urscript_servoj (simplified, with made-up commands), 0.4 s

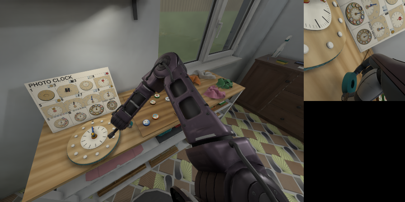R joints 108 19 -137 114 48 -68 101, 498 -98 52, 3 -33 -94, 100 8 0, 26, tips 12 12 104, 12 65 106, 6 37 55, -8 33 49, -18 33 45. Torso joints 602. Base. Camera 123 -42 550, 64 -37 -67, -50 -87 0
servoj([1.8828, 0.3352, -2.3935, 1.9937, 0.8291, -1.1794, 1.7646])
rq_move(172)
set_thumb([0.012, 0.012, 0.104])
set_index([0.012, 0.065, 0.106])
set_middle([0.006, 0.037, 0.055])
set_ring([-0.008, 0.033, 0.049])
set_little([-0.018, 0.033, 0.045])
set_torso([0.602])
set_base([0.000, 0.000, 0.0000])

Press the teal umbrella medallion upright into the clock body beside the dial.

servoj([1.7621, 0.7540, -2.1904, 1.9284, 0.7770, -0.8267, 1.5488])
rq_move(221)
set_thumb([0.014, 0.032, 0.100])
set_index([0.015, 0.044, 0.100])
set_middle([0.006, 0.038, 0.053])
set_ring([-0.008, 0.035, 0.048])
set_little([-0.018, 0.034, 0.043])
set_torso([0.599])
set_base([0.000, 0.000, 0.0002])
